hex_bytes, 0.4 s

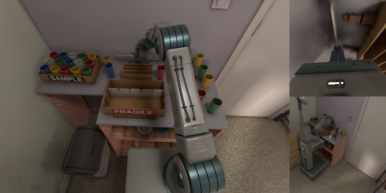R -50 615 774, -42 84 35, -2 38 -93, 3. Base. Head 0 54. Camera 685, 0 81 58, 100 0 0

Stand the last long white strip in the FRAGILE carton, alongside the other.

69A6BE503800800800FFF800800800800800
